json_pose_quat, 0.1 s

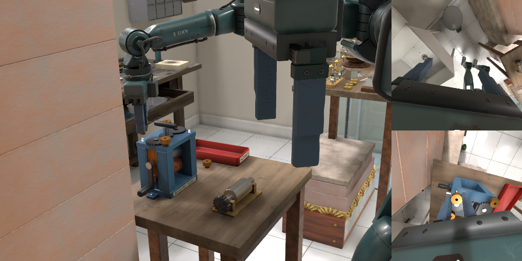R 595 -320 180, 0 1 -100, -22 -98 -1, 24. L 455 382 414, 0 0 -100, 0 -100 0, 110. Base. Camera 577 769 561, -10 -93 -35, -99 12 -4
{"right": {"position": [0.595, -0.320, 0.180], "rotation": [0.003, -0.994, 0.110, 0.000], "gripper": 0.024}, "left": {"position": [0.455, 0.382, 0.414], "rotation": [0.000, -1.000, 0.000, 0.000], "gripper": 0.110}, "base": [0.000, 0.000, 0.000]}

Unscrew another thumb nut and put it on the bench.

{"right": {"position": [0.571, -0.317, 0.213], "rotation": [0.003, -0.990, 0.144, 0.000], "gripper": 0.000}}
